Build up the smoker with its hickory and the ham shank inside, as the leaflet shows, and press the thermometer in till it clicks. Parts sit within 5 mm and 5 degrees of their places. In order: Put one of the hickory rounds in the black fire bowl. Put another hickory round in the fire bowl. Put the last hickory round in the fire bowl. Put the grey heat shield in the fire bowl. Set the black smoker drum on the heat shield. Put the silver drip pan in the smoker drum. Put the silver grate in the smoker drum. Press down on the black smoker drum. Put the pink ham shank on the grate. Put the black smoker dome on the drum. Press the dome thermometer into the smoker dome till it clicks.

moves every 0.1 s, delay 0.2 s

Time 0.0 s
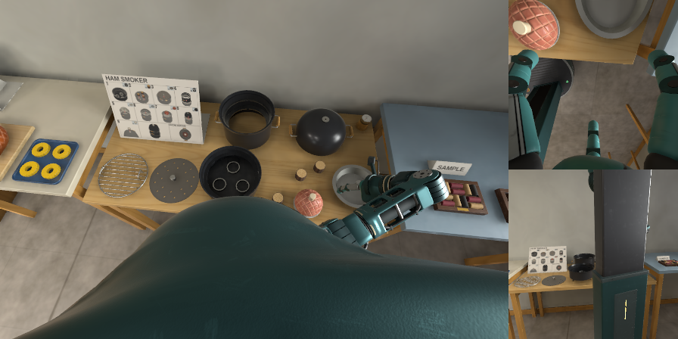C563 R592678313512599504587491452148t500416653i573542653m427542653e543625271

hold
R499497504502502499500t500506500i495497500m505497500
R499493511504505497500t500512500i490494500m510494500
R499491517507508496500t500511500i490494500m510494500
R498490519509510495500t500508500i491495500m509495500
R498490518510511495500t500506500i491495500m509495500
R498489518511511496500t500505500i491495500m509495500
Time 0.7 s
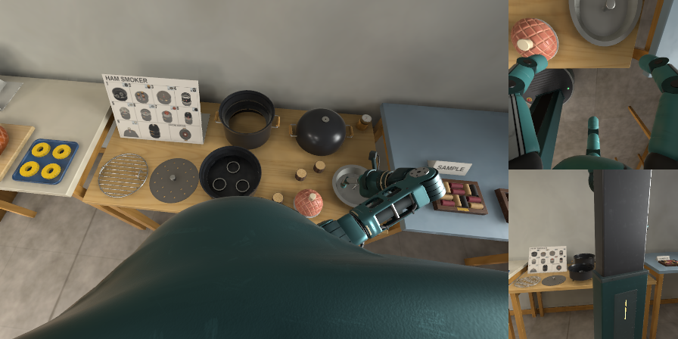C563 R592676318517598510582492444127t500428653i562536653m438536653e540627270

R498490517510509497500t500506500i491495500m509495500
R499492515507507497500t500507500i491495500m509495500
R500494510505504498500t500508500i490494500m510494500
Rt500508500i490494500m510494500
Rt500508500i490494500m510494500
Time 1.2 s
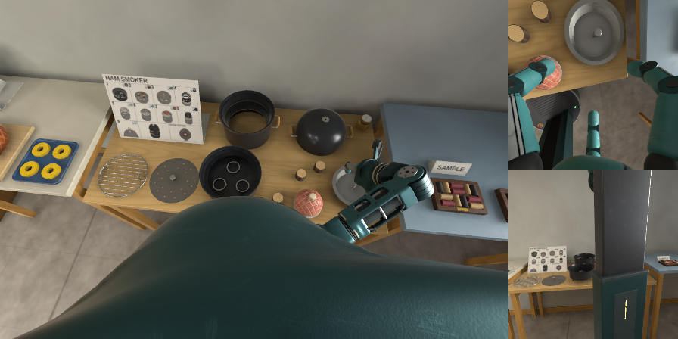C563 R591670328526594522571497430096t500440653i547527653m453527653e534630269

R500500500t500508500i490494500m510494500
Rt500508500i495497500m505497500
R499502500t500510500i495497500m505497500
R500506500t500512500e500506500
R500511500t500505499i492495498m508495498e500512500
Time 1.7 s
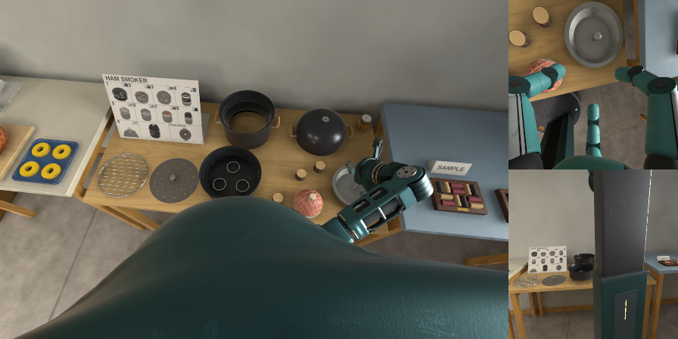C563 R591670328526594523571497430071t500451653i536521653m464521653e534630269

R500516500t500516496i478487492m522487492e500518500
R500521500t500503499i498499499m502499499e500521500
R500526500t500500501i507504502m493504502e499523500
R500527500t500495502e499523500
R500526500e499522500
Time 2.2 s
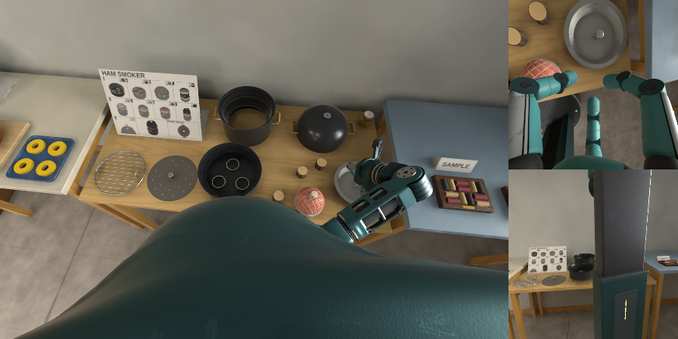C563 R591671328526594523571497430042t500466651i523514650m477514650e534629268

R500521500e500521500
R500520500e500521500
R500520500e500521500
R500521500e500521500
R500521500e500521500
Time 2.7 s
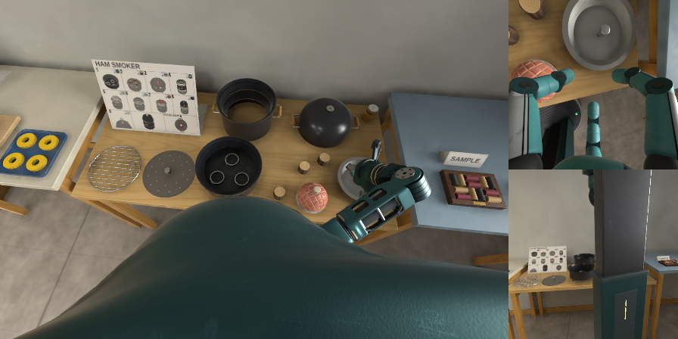C563 R591672328526594523571497430058t500462653i532518652m468518652e534631268

R500521500e500521500
R500520500e500521500
R499520500e500521500
R499520500e500521500
R500520500e500521500
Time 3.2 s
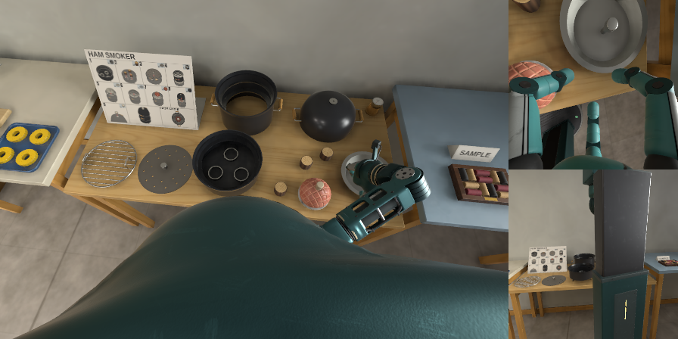C563 R591672328526594523571497430058t500462653i532518652m468518652e534631268

R500521500e500521500
R500522500e500521500
R500521500e500521500
R500520500e500521500
R500517500500501500500e501521501
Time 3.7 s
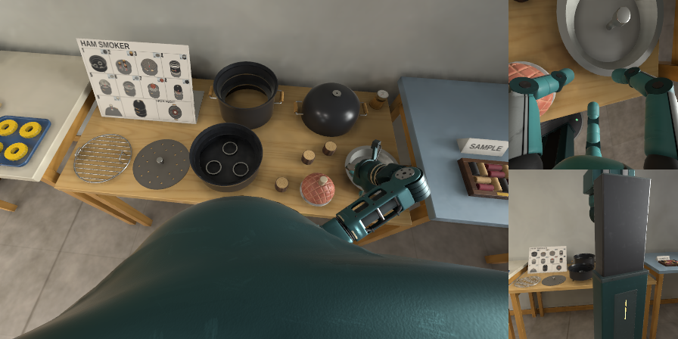C563 R591672328526594523571497430058t500462653i532518652m468518652e534631268

R500512500e501519501
R500507500e501511501
hold
hold
hold
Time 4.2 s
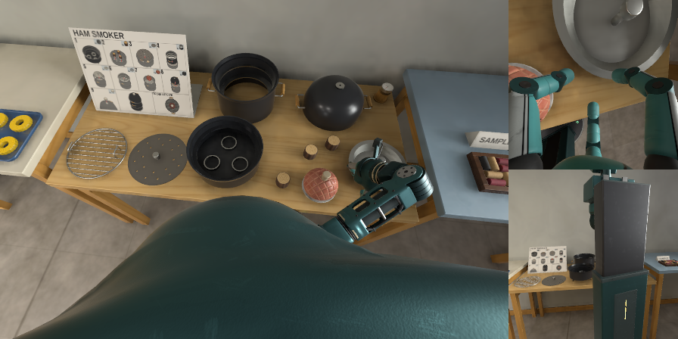C563 R591670328526594522571497429058t500462653i532518652m468518652e534631268

hold
R496499513501504503500
R492497525502509505500
R489496532503513507500
R489496532503515507500
R490496531503516507500
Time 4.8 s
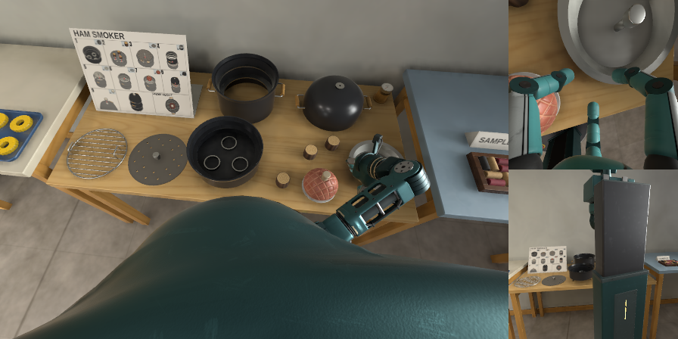C563 R590670333524595522566501425058t500462653i532518652m468518652e534630271

R491496529502516507500
R491496527501516507500
R492496526500516508500
R492497525498516508500
R493497525497515508500
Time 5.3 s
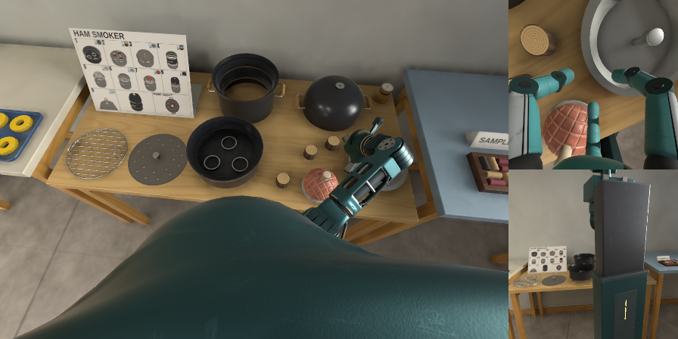C563 R584667348517597519541511410058t500462653i532518652m468518652e534627278

R492497526496515508500
R492496526495515507500
R491496528494515507500
R491496529493514506500
R491496527494511504500
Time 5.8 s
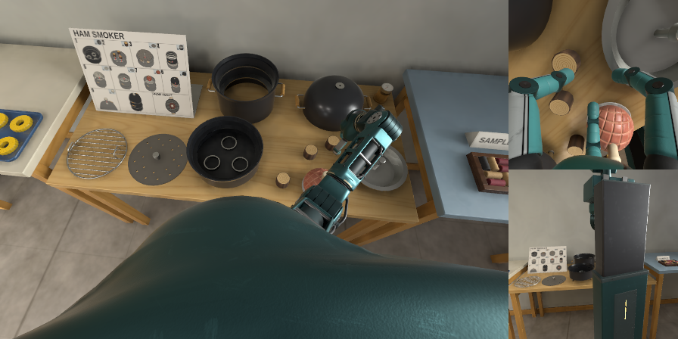C563 R579666363505600508510507401058t500462653i532518652m468518652e536618292

R493497522496509502500
R496498513499505501500
hold
hold
R500500499500500500500
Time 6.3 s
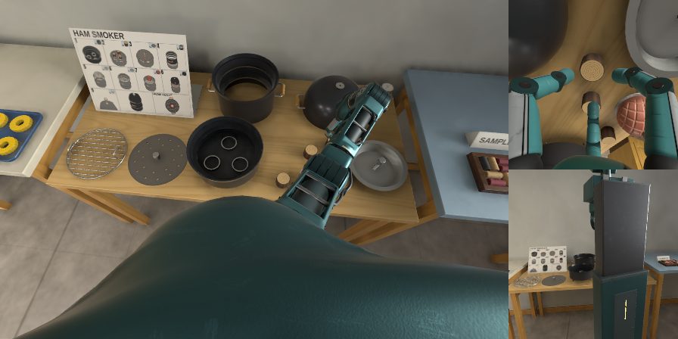C563 R576664373500600500494500400058t500462653i532518652m468518652e537609302

hold
R500502500
R499512500500502500500
R499523499500503500500
R499529499500503500500
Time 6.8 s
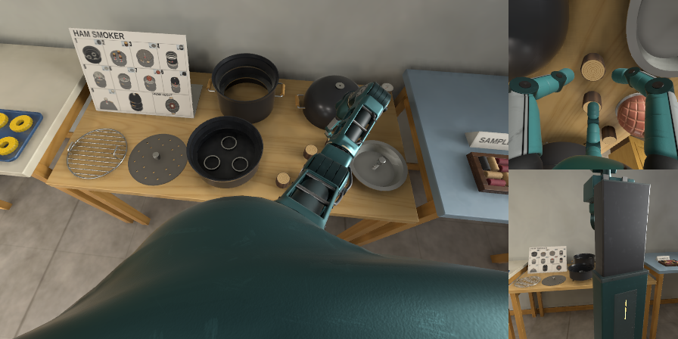C563 R576665373500600500493500400058t500462653i532518652m468518652e537609302

R500528500
R500523500
R500517500
R501509500
hold
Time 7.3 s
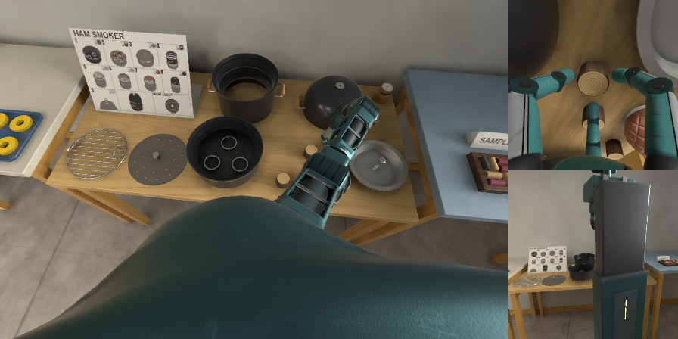C563 R575678373500600500490500401058t500462653i532518652m468518652e537608302

hold
hold
R499501500t500506500i495497500m505497500
R499502500t500511500i491495500m509495500
R500502500t500505499i494497499m506497499
R500501500t500501500i499499500m501499500
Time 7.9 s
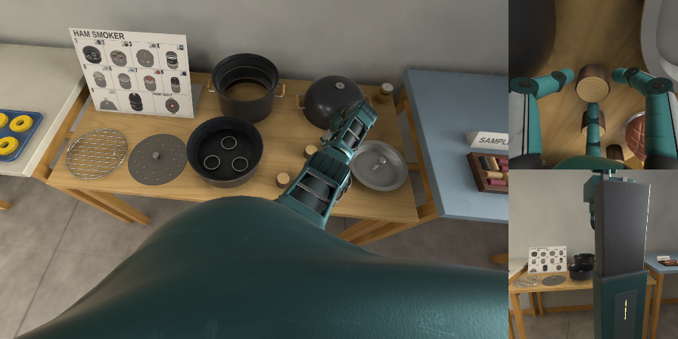C563 R576680373500600500490500401055t500464653i531518652m469518652e537608303

Rt500506498i494496498m506496498
Rt500513496i486492495m514492495
Rt500518493i479488490m521488490
hold
R500497500
R499484500500498500500
R496469500500496500500
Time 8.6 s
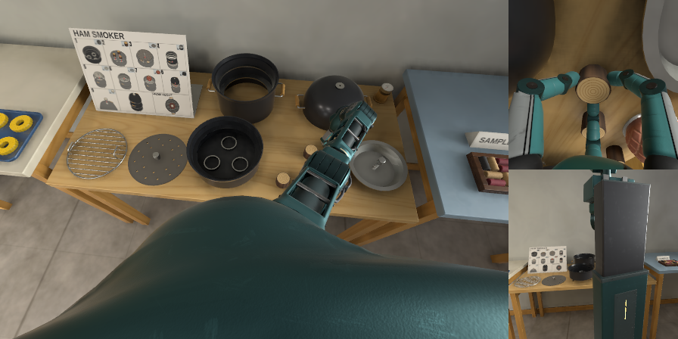C563 R575681373500600500490500401042t500471652i525515652m475515652e537608303

R487457497500494500500
R475454494500491500500
R464458492499489500500
R456466491499488501500
R451474490499487501500
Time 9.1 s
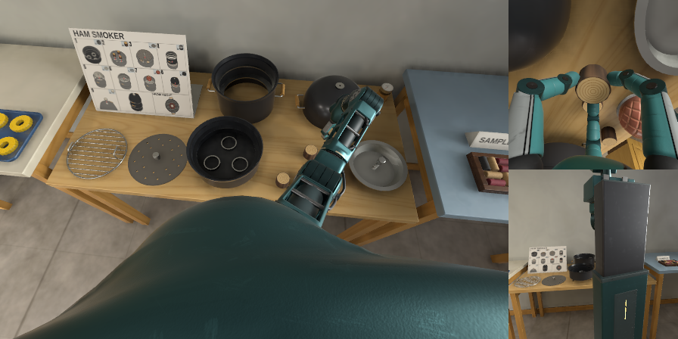C563 R568662372501600501501501400042t500471652i525515652m475515652e531615299

R448479489499485501500
R446484488499484500500
R445487488499484500500
R444490489499484501500
R444492489499484501500
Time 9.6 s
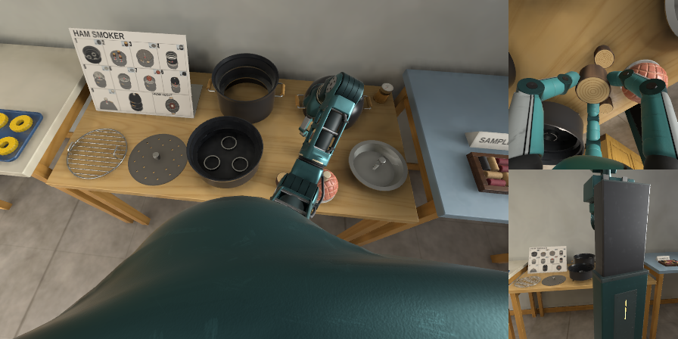C563 R545651367501600501523500403042t500471652i525515652m475515652e523622296

R443494489499483501500
R443495488499483501500
R444495488499484501500
R444495488500484501500
R444495488500485501500
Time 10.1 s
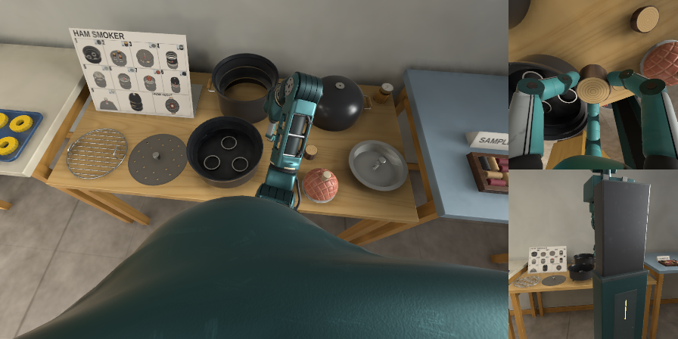C563 R516647360501600500550500414042t500471652i525515652m475515652e511627293

R444496488500485501500
R444496489499486500500
R445498488499487500500
R445500488500488501500
R448504488500490501500
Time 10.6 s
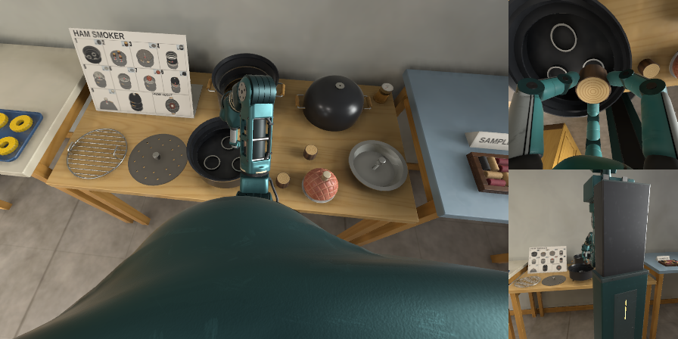C563 R487644354501600500572500430042t500471652i525515652m475515652e499629291

R459509491500492501500
R472513494500495501500
R487510498
R497504500500499500500
R500500500
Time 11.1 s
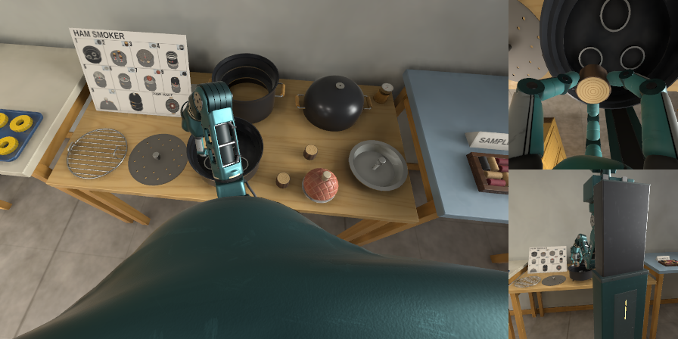C563 R463647348500600500582500443042t500471652i525515652m475515652e490630288

hold
R500501500
R501512501
R502525501
R502531501
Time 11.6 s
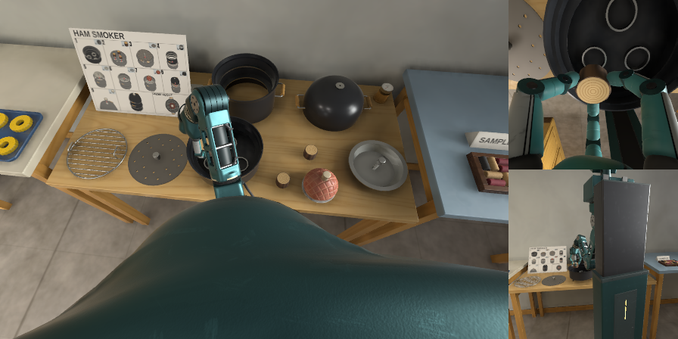C563 R462649348500600500583500444042t500471652i525515652m475515652e489630287

R501531500
R500530500
R500528499
R500522500
R500516500
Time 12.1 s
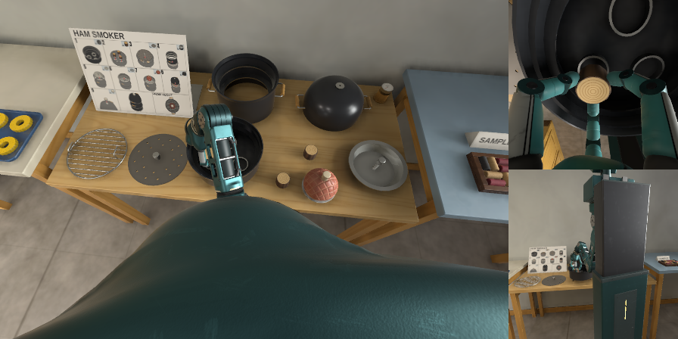C563 R463665349500600500583499444042t500471652i525515652m475515652e491634281

R500513500
R500511500
R500507499
hold
hold
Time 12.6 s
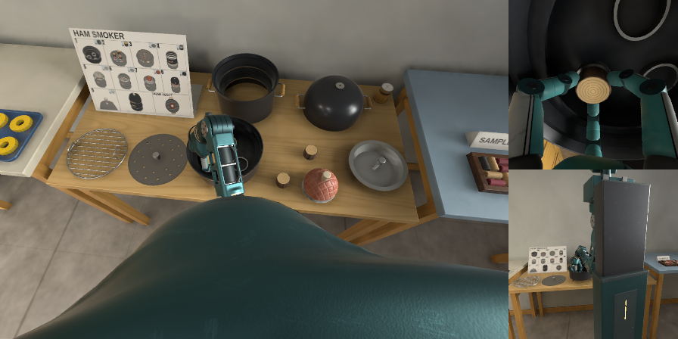C563 R463673349500600500583500444042t500471652i525515652m475515652e492635278

R500500500t500508497i490493496m510494496
Rt500501500i499500500m500500501
R500499500t500499500i501500500m499500500
Rt500499500i501501500m499501500
R499499500t500498500i501501500m499501500
Rt500498500i502501500m498501500
Rt500495500i504502500m495503500
R500500500t500496500m494503500
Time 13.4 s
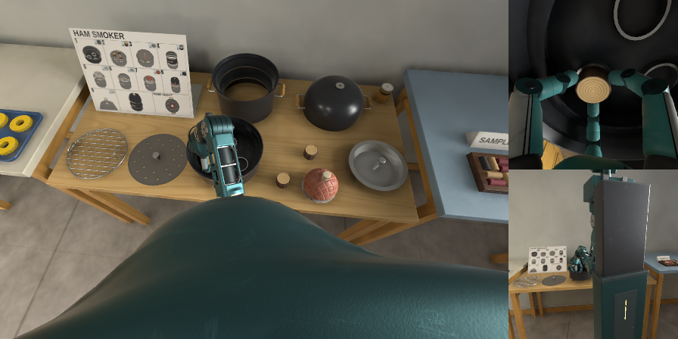C563 R462673348500600500583500444048t500467652i528516652m473516652e491635278

R500500500m494504500
R500498499t500498500i502501500m493504500
R500488499m493504500
R499478499m493504501
R500472500m497502501
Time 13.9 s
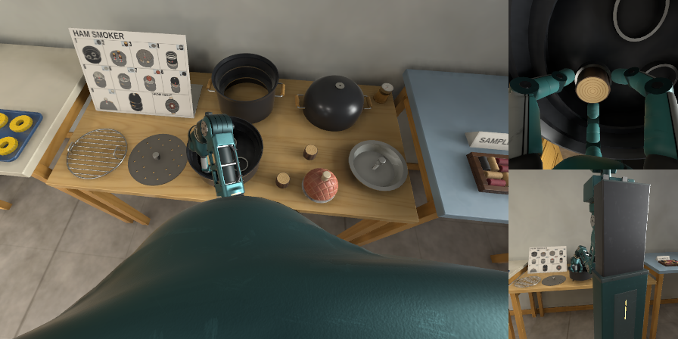C563 R462671349500600500583500444058t500462652i532518652m467519652e491635278

R501470500m501499500
R503469501500501500500m503498500
R507470501500502501500
R523474503503504501500
R540479505506506501500
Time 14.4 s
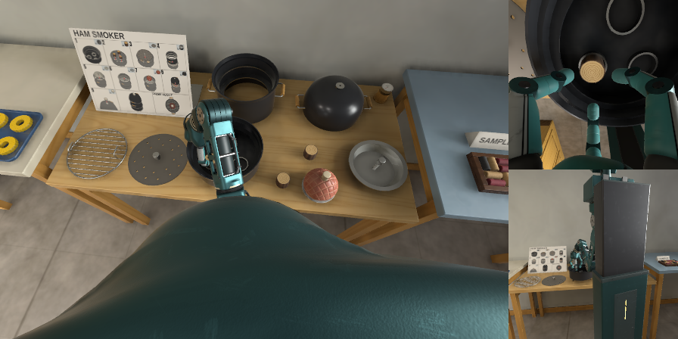C563 R464655349500600501582501443059t500462652i532519652m466519652e491632284

R550486506510508502500
R553492507513510502500
R553497507515511501500
R551499507515511500500
R552501507512512499500
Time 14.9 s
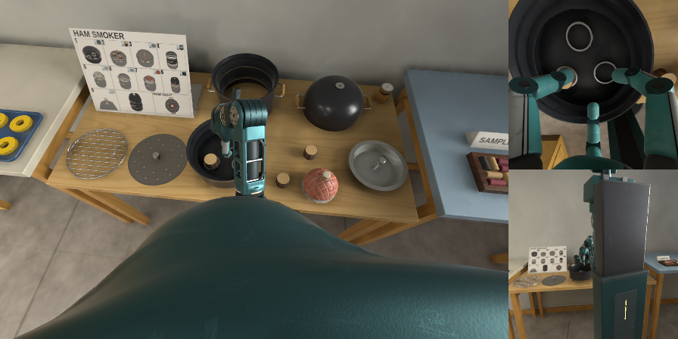C563 R485648352497598517574513434059t500462652i532519652m467519652e498634280

R554502507509513499500
R555503508504513499500
R555504509498512500500
R554505510492512501500
R553506510487512502500
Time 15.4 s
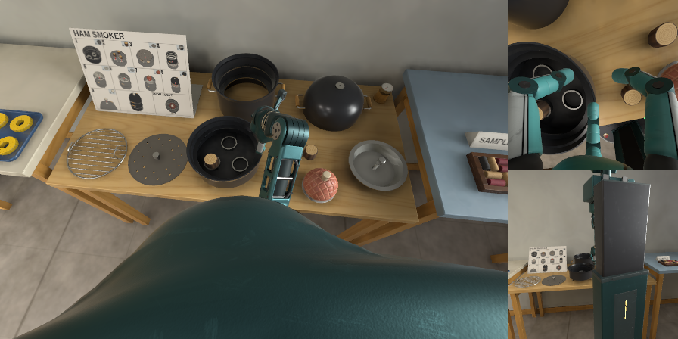C563 R514649357503595532558524422059t500462652i532519652m467519652e506637272

R552508510485512503500
R551511510485511503500
R550517509487509503500
R546522507490508503500
R532526505494507502500
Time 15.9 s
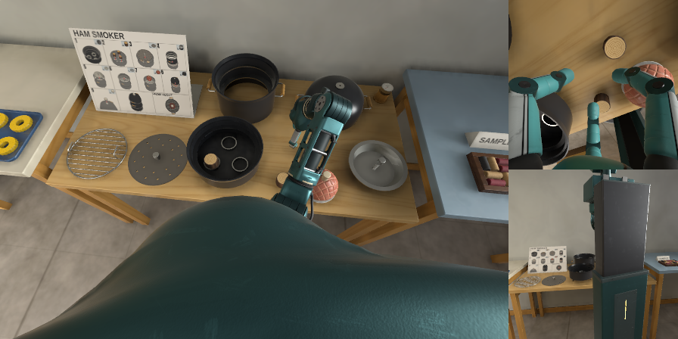C563 R541654361503600508539506408059t500462652i532519652m467519652e519629287

R517525503498505501500
R506515501500502500500
R501505500
hold
hold
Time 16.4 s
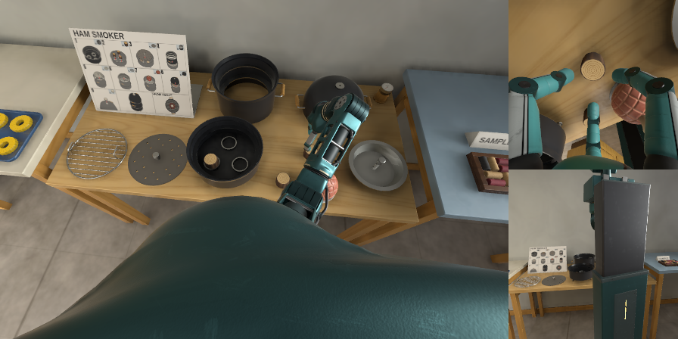C563 R553664363499600500531500405059t500462652i532519652m467519652e526623292

R499512500
R499523500500500499500
R499529500
R500527500
R500524499
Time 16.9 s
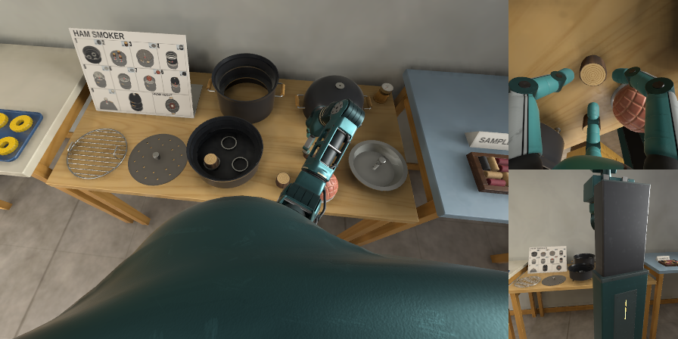C563 R553671363500600500531500405059t500462652i532519652m467519652e525624291

R500517500
R500509500
hold
hold
hold
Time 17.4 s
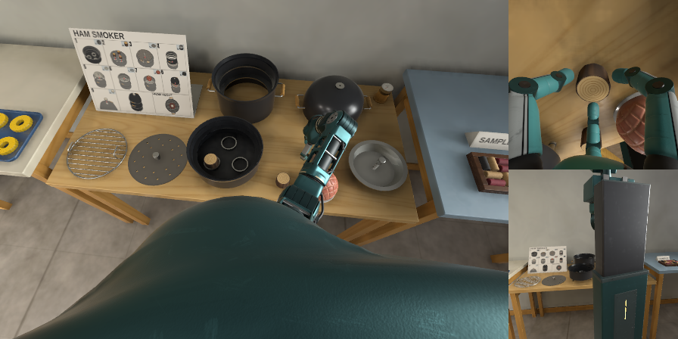C563 R553680363500600500531500405059t500462652i532519652m467519652e525625290

R500500500t500505500i495497500m505497500
R500501500t500511500i491495500m510494500
Rt500504499i495497499m505497499
R500501500t500501500i499500500m501499500
R500501500t500504499i495497499m505497499
Rt500511497i487492495m513492495
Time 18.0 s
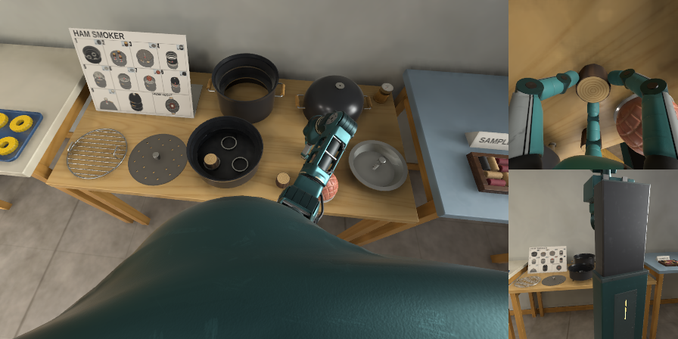C563 R553680363500600500531500405047t500468652i527516652m473516652e525625290

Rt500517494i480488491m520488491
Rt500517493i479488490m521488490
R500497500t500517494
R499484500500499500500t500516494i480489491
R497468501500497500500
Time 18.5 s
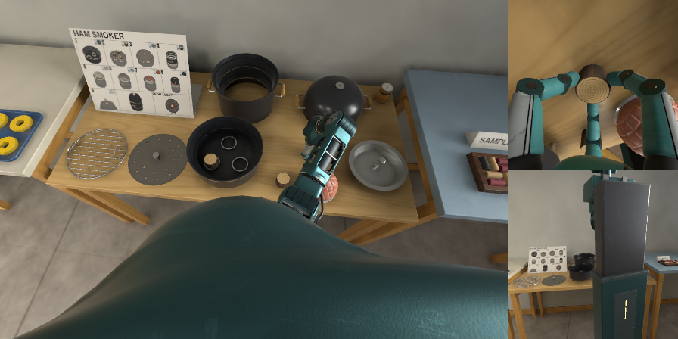C563 R553680363500600500531500405042t500471652i525514652m475515652e525625290

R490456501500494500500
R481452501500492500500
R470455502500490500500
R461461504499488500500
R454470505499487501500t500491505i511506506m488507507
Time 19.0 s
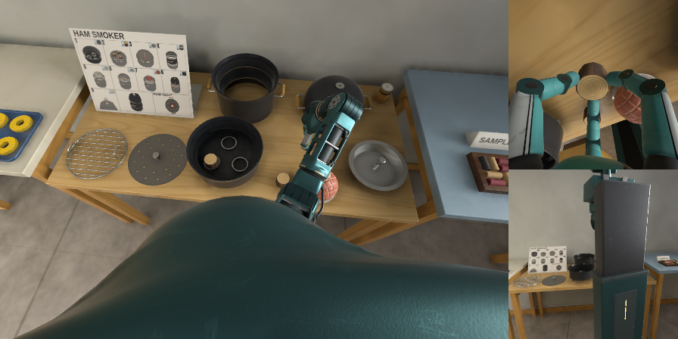C563 R546659364501600501542501409014t500482648i512507646m488507646e523624292

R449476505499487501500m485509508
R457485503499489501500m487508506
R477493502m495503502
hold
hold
